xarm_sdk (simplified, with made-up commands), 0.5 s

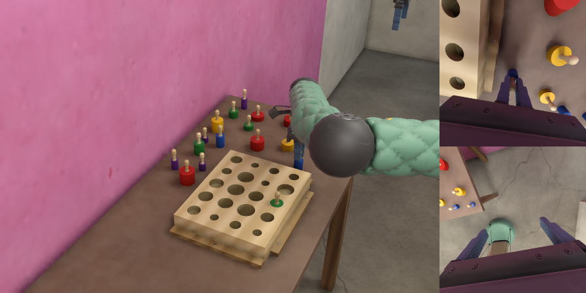R 635 -276 317, 0 0 -100, 14 -99 0, 110. L 700 250 54, 0 0 -100, 14 -99 0, 13. Camera 158 1380 942, 49 -66 -57, -81 -59 -1
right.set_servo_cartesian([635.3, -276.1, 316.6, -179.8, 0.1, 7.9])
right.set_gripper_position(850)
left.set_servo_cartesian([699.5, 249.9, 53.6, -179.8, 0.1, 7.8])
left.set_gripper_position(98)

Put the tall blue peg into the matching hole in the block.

right.set_servo_cartesian([635.1, -276.1, 316.8, -179.9, 0.1, 7.9])
left.set_servo_cartesian([719.8, 278.8, 117.2, -179.9, 0.1, 7.8])
left.set_gripper_position(0)
